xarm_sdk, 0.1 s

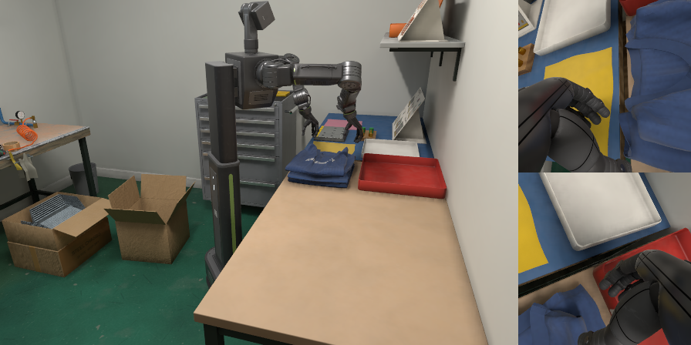R 511 -161 935, -30 7 -95, 93 -21 -31, 51, tips 12 8 105, 18 71 105, 3 71 105, -11 72 102, -23 74 91. L 362 -8 936, -27 2 -96, -96 9 27, 51, tips 12 -8 105, 17 -71 106, 3 -71 105, -11 -72 102, -23 -74 92. Base. Camera -592 -1706 1496, 34 86 -37, 93 -37 -2
right.set_servo_cartesian([511.5, -161.3, 935.1, -162.0, 0.2, 77.0])
right.set_gripper_position(537)
right.move_thumb(12.1, 7.8, 104.8)
right.move_index(17.8, 71.2, 105.5)
right.move_middle(3.1, 71.5, 105.2)
right.move_ring(-10.8, 71.8, 102.3)
right.move_little(-23.0, 73.9, 91.5)
left.set_servo_cartesian([362.2, -8.4, 935.9, 164.5, -0.1, -95.4])
left.set_gripper_position(537)
left.move_thumb(12.3, -7.6, 104.6)
left.move_index(17.3, -71.1, 105.6)
left.move_middle(3.2, -71.2, 105.0)
left.move_ring(-10.6, -72.0, 102.0)
left.move_little(-22.9, -73.8, 91.5)
base.move(0.0, 0.0, 0.0)

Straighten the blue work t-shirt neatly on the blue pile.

right.set_servo_cartesian([506.4, -163.4, 932.4, -166.2, 0.2, 68.5])
right.set_gripper_position(553)
right.move_thumb(13.1, 6.8, 104.7)
right.move_index(17.8, 71.4, 105.5)
right.move_middle(3.1, 70.9, 105.3)
right.move_ring(-10.7, 71.6, 102.3)
right.move_little(-22.8, 73.3, 91.5)
left.set_servo_cartesian([358.6, -17.3, 933.6, 170.0, -0.1, -103.0])
left.set_gripper_position(554)
left.move_index(17.2, -71.3, 105.6)
left.move_middle(3.2, -71.8, 105.0)
left.move_ring(-10.6, -71.5, 102.0)
left.move_little(-22.8, -74.1, 91.5)
